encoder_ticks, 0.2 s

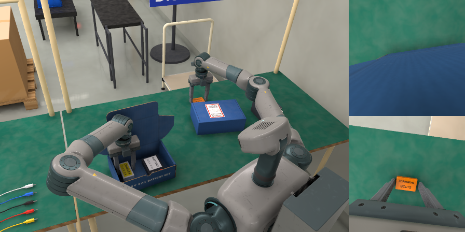R joints 96 36 -94 49 -86 92 -147, 774 -419 18, 0 0 -100, -33 -94 0, 82. L joints 115 39 -115 109 106 -76 51, 571 201 30, 0 0 -100, -24 -97 0, 58. Torso joints 513. Base. Camera -229 625 1077, 58 -50 -64, -63 -78 4
3140,2456,973,2609,1072,3098,372,82,3355,2488,741,3293,3248,1184,2624,58,513,0,0,2048

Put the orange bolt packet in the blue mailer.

3139,2457,973,2610,1071,3097,373,82,3407,2489,776,3266,3309,1121,2605,63,513,0,0,2048
